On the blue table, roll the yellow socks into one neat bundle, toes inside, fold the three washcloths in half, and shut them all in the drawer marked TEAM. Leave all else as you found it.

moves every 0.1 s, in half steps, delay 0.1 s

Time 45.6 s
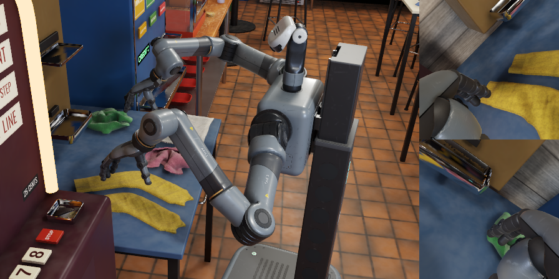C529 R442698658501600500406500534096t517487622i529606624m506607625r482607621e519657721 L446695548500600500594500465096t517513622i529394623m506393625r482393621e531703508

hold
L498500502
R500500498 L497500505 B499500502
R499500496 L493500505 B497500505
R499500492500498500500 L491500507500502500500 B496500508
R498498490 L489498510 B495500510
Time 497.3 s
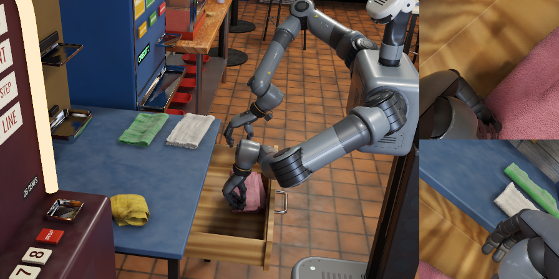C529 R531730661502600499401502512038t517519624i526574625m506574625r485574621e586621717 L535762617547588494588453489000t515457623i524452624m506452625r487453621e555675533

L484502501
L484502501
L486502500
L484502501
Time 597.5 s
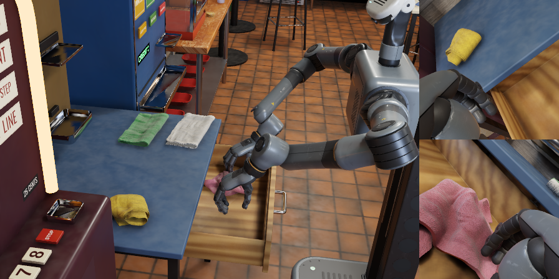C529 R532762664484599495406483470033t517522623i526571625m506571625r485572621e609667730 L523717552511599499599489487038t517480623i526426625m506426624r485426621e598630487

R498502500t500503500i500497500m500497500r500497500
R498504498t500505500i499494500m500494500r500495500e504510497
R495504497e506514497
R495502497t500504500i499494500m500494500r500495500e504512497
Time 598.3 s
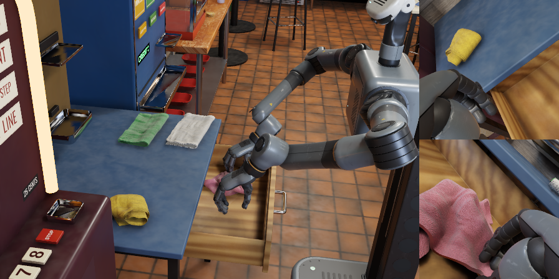C529 R530763664484599495406483470015t517529623i525561625m506561625r486563621e610670729 L523717552511599499599489487038t517480623i526426625m506426624r485426621e598630487

R495498497t500504500m500495500r500495500e502508498
R495498497t500504500i500496500m500495500r500495500e504508497
R495498497t500504500i500496500m500495500r500495500e504508497
R495498497t500505500i500496500m500495500r500495500e504510497 L502500500
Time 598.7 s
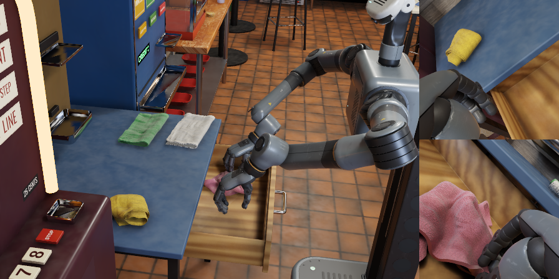C529 R529762663484599495406483470005t517533624i524555624m506555625r487557621e610671729 L523717552511599499599489488038t517480623i526426625m506426624r485426621e598630487

Rt500505500i500495500m500495500r500495500
R498498500t500506500i500495500m500495500r500495500
R500496500t500507500i499494499r500495500
Rt500509499m500496499r500495500
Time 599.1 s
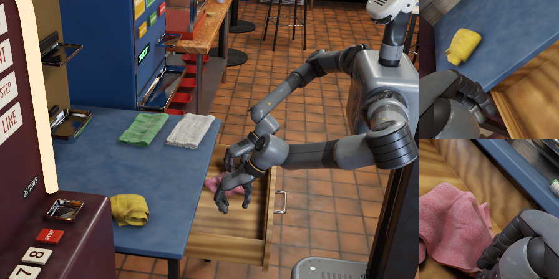C529 R529762663484599495406483470000t516534625i524552625m506551626r487551621e611672729 L523717552511599499599489487038t517480623i526426625m506426624r485426621e598630487

R500498500t502517495i499491497m500494497
R500498500t504529488i499483493m500490495
Rt506539481i498477489m500487493
hold
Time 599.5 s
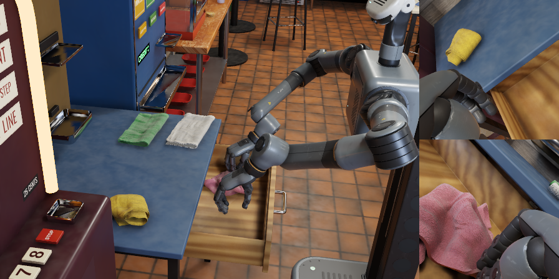C529 R529761663484599495406483470000t515536625i524549624m506550626r487547621e611672729 L523717552511599499599489488038t517480623i526426625m506426624r485426621e598630487

hold
Rt507532483i499484491
hold
hold
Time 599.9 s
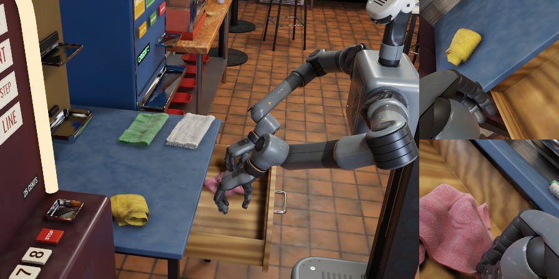C529 R529761663484599495406483470000t514542623i523546623m506549626r487547621e611672729 L523717552511599499599489488038t517480623i526426625m506426624r485426621e598630487

R500494500
R502488498
R504484497
R504484497
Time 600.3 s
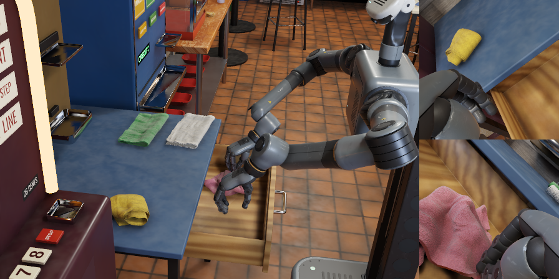C529 R529759662484599495406483470000t514543623i523546623m506549626r487547621e611671729 L523717552511599499599489488038t517480623i526426625m506426624r485426621e598630487

R502484498
R504486497
R502492498
hold
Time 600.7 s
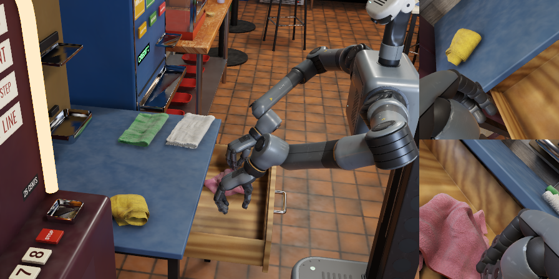C529 R529756662484599495406483470000t514543623i523546623m506549626r487547621e612669730 L523717552511599499599489488038t517480623i526426625m506426624r485426621e598630487

R500500500
Rt504503499i500499500m500499498r500502500
Ri500502500m500501498r500504500
Rt504505499m500500498
Rt504520493i499492496m500495497
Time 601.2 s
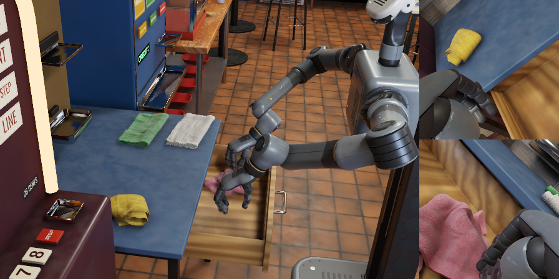C529 R529756662484599495406483470000t515541623i524549624m506551625r487549621e612669730 L523717552511599499599489488038t517480623i526426625m506426624r485426621e598630487

Rt505525489i499488494m500493496
Rt503513494i499493497m500496498
Rt502503498i500499499m500498499
Rt502498500i500501501m500499500
Rt502500499i500501500
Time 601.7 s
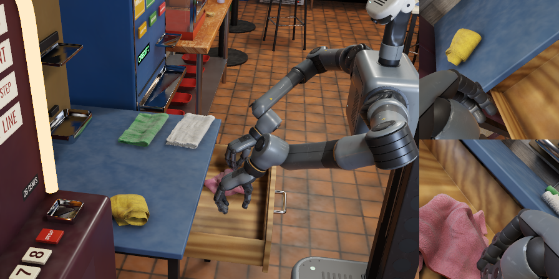C529 R529756662484599495406483470000t514543622i524550624m506552625r487551621e612669730 L523717552511599499599489488038t517480623i526426625m506426624r485426621e598630487

Rt501498500i500504501m500503500r500503500
R502500498t500489501i501514502m500513502r499508500
R505500495498498502500t500481501i502519501m500516500r498518501
R507502493t500481501i502518500m500517500r499515500
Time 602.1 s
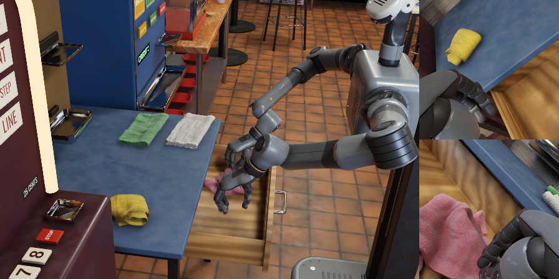C529 R530756662484599495406483470000t515539623i524555625m506555625r487554621e612669730 L523717552511599499599489488038t517480623i526426625m506426624r485426621e598630487

R507502493t501488500m500511499r499509499
R507502491498500502500i500505499m500506499r499506499
R506502489499498504500i500501499
R509504491e516518497
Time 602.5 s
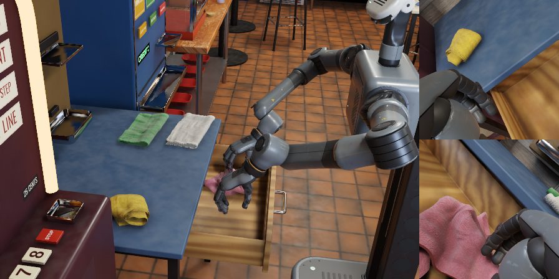C529 R531757660482598494407481469034t516522623i526573625m506572625r485568621e613671730 L523717552511599499599489488038t517480623i526426625m506426624r485426621e598630487

R507502493501500504500i500499500
R507502493499500504500t501501500m500499500
R505502493e514514498
R505502495e514516496
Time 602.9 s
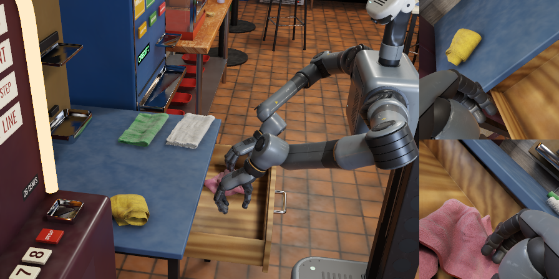C529 R532757658479598493408478468034t516521623i526572625m506572625r485572621e616674730 L523717552511599499599489488038t517480623i526426625m506426624r485426621e598630487

R504502497e510512496
hold
hold
R498504502
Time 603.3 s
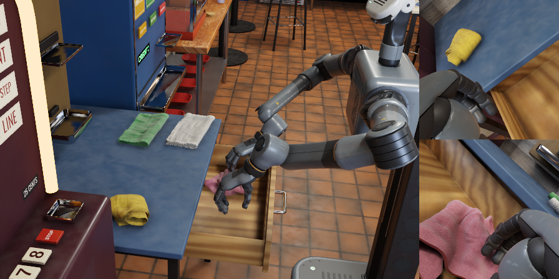C529 R533758657479598493408478468033t517522623i526572625m506571624r485572621e618676729 L523717552511599499599489488038t517480623i526426625m506426624r485426621e598630487

R496510503e505512495
R494516503e507518493
R495520505e507518493
R497516505e507516493
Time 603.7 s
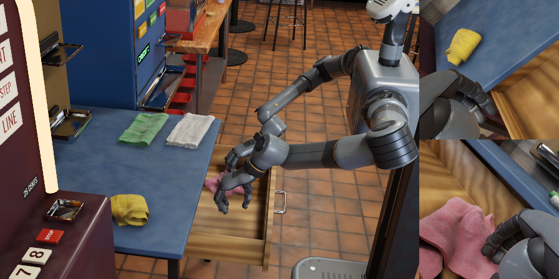C529 R532760658479598493408478468033t517522623i526572625m506571624r485572621e619678728 L523717552511599499599489488038t517480623i526426625m506426624r485426621e598630487

R497512505e505512495
Re504508497
hold
hold
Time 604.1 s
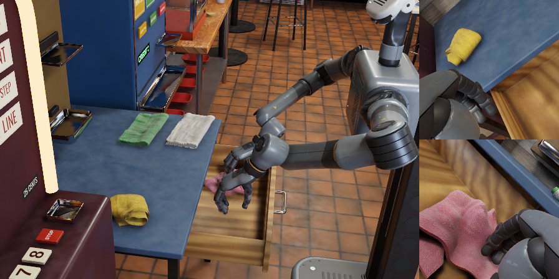C529 R532762658479598493408478468033t517522623i526572625m506571624r485572621e620681727 L523717552511599499599489487038t517480623i526426625m506426624r485426621e598630487

R500502500
R500504500
hold
hold
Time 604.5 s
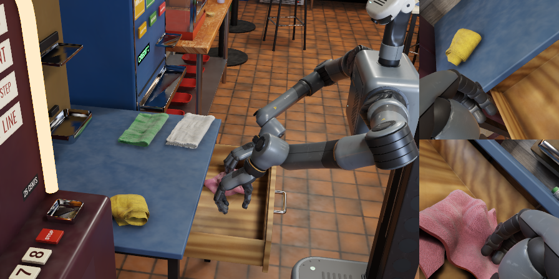C529 R532763658479597493408478468033t517522623i526572625m506571624r485572621e620681727 L523717552511599499599489487038t517480623i526426625m506426624r485426621e598630487

hold
R500502500
R500504500
hold
Rm500501500
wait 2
R498502500t500504500i499494499m500495500r500496500
R496502499i499494500
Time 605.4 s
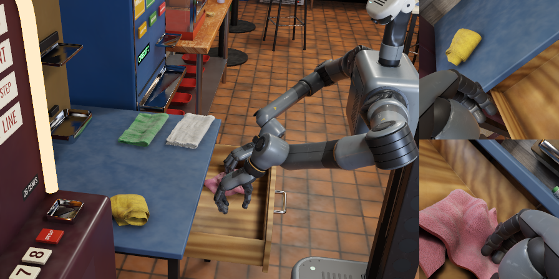C529 R532763658479597493408478468033t517522623i526572625m506572624r485572621e620682727 L523717552511599499599489488038t517480623i526426625m506426624r485426621e598630487

R494504499r500496500
R494504499t500503500i500495500m500495500r500495500
R496504499t500503500i499494500m500495500
R495504497t500503500i499494500r500496500
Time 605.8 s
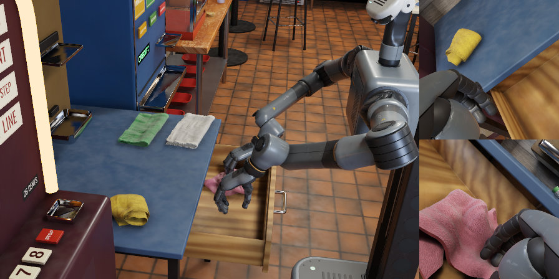C529 R530763658479597493408478468022t517526623i525565625m506565624r486566621e619682726 L523717552511599499599489488038t517480623i526426625m506426624r485426621e598630487

R496504499t500503500i499494500m500495500r500495500
R496504499t500504500i499494499m500496500
R496506499i499493499m500496500r500496500
R496506499t500504500m500496500r500495500
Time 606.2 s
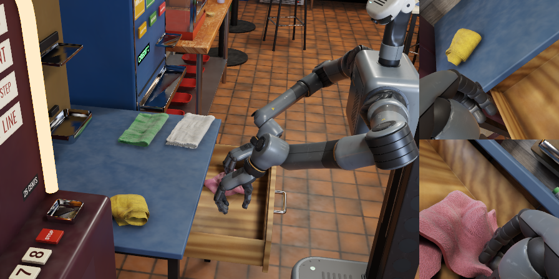C529 R529763658479597493408477468013t517530623i525559625m506560624r486561621e618683726 L523717552511599499599489488038t517480623i526426625m506426624r485426621e598630487

R496506499t500504500i499494500m500496501
Rt500505500i499494500m500496501r500496500
Rt500506500i499494500m500496501r500495500
R500508500t500506500i499493499m500495500
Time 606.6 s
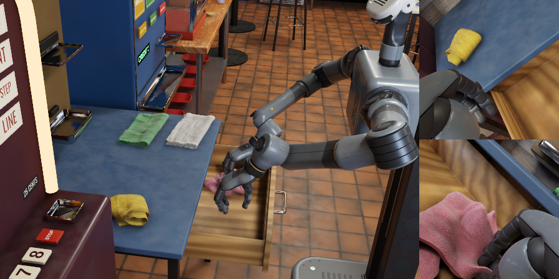C529 R528763657478597492408477468007t517532624i524554625m506556625r487556621e617683726 L523717552511599499599489488038t517480623i526426625m506426624r485426621e598630487

R500508502t500507499m500494499r500495500
Rt500503499i500496499m500494499r500495500
R502508502t502516495i499490497m500496498r500495500
R502506502t503528489i499483493m500493496
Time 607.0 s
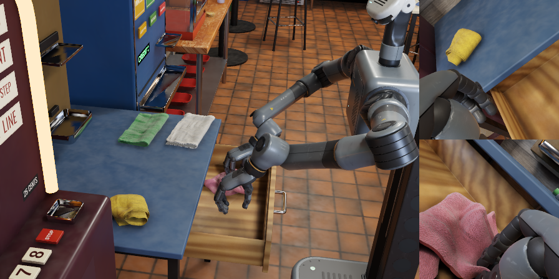C529 R528763657478597492408477468003t516532625i524552625m506552625r487551621e617683726 L523717552511599499599489488038t517480623i526426625m506426624r485426621e598630487

Rt505538482i498478489m500490494
Rt505537483
hold
Rm500490495
